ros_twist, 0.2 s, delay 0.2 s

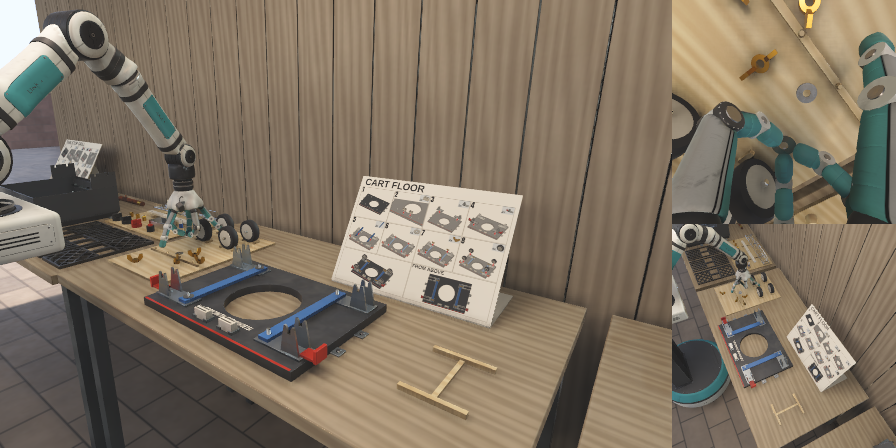R 591 126 53, 0 0 -100, 10 100 0, 17, tips 0 -16 133, 99 -32 140, 10 14 132, -10 14 133, -101 -33 140. Base. Camera -150 -1007 464, 77 57 -28, 60 -80 1

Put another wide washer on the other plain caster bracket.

twist: {linear: {x: -0.009, y: -0.249, z: 0.090}, angular: {x: 0.00, y: -0.03, z: -0.22}}
gripper: {position: 0.002}
thumb: {thumb_x: 0.000, thumb_y: 0.000, thumb_z: 0.000}
index: {index_x: 0.000, index_y: 0.000, index_z: 0.000}
middle: {middle_x: 0.000, middle_y: 0.000, middle_z: 0.000}
ring: {ring_x: 0.000, ring_y: 0.000, ring_z: 0.000}
little: {little_x: 0.000, little_y: 0.000, little_z: 0.000}
cmd_vel: {linear: {x: 0.000, y: 0.000}, angular: {z: 0.00}}
